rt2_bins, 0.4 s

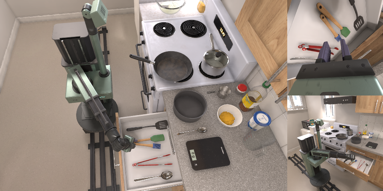R 547 341 140, -26 48 -84, -76 44 49, 31. Camera 956 349 1423, -51 7 -85, 14 99 0

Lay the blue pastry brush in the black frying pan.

0 124 161 113 86 100 162 171
